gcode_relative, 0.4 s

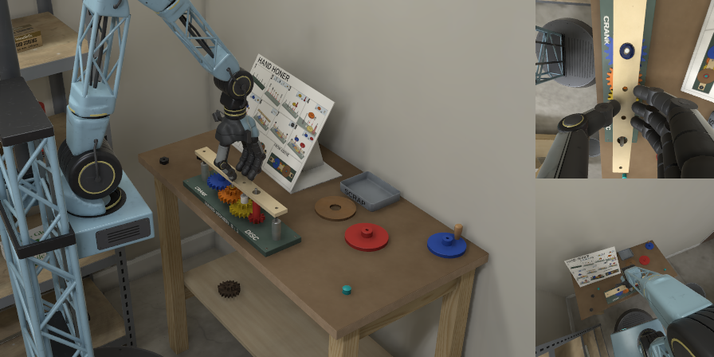R 474 19 138, 1 -1 -100, 99 13 1, 18, tips 0 -19 176, 30 22 178, 0 22 178, -30 22 178. Base. Camera -333 -1745 1321, 39 76 -53, 89 -46 0

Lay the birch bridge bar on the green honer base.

G91 G1 X0.2 Y0.2 Z-5.5 A0.0 B0.0 C0.0 S3.3
